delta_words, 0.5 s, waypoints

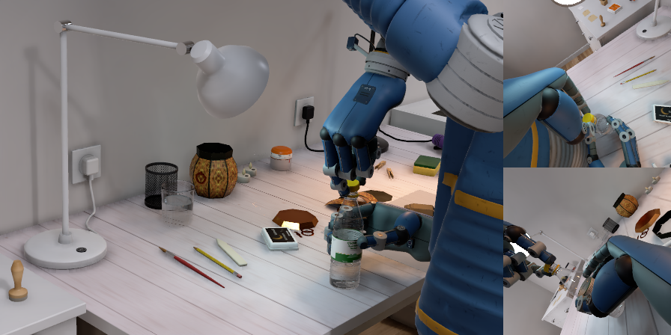R 245 671 1583, -74 -1 -68, -68 -1 74, 53, tips 29 34 198, 37 114 199, 7 113 200, -21 112 193. L 234 549 1572, 16 97 17, 65 -23 72, 9, tips 28 -51 197, 29 -100 199, 11 -72 101, -18 -69 90. Camera 1528, 2 32 95, 100 -6 0

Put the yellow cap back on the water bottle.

R right 1 down 5 tipright 1 close 15t500533492i499482496m500490497r500497499 L right 2 down 6 away 3 tipnear 10 tipleft 9 close 9t503471490i504528490m500500500r500500500
